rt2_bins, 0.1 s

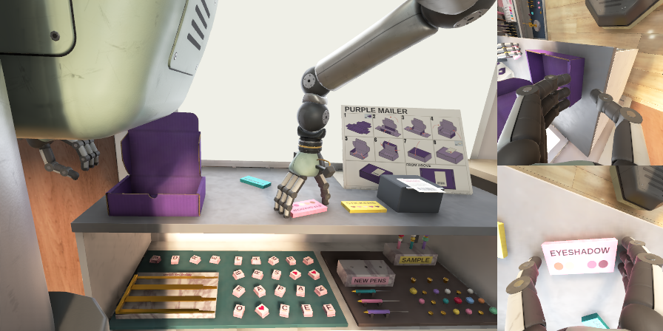R 486 -350 738, 0 -1 -100, -40 92 -1, 125, tips 0 -72 145, 23 71 147, 0 70 147, -23 70 147. L 465 210 831, 1 -60 -80, -1 80 -60, 31, tips 0 25 145, 23 -23 146, 0 -23 146, -23 -23 146. Base. Camera -163 -166 1029, 96 -4 -28, -4 -100 4

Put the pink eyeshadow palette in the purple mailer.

0 128 128 127 128 128 128 20 128 129 128 128 127 128 128 127 128 128 127 128 128 128 128 128 128 128 192 128 128 128 128 128 128 128 128 128 128 128 128 128 128 128
